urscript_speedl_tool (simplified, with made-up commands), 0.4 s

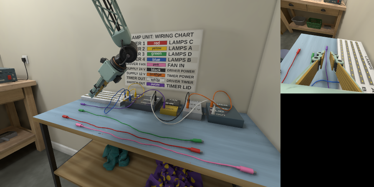R -276 222 744, -66 70 28, 38 -1 92, 23. Camera 1155, 0 29 96, 100 0 0

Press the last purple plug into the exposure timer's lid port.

speedl(in_tool([-0.044, -0.009, 0.071, 0.02, 0.15, 0.04]), a=5)
rq_move(221)
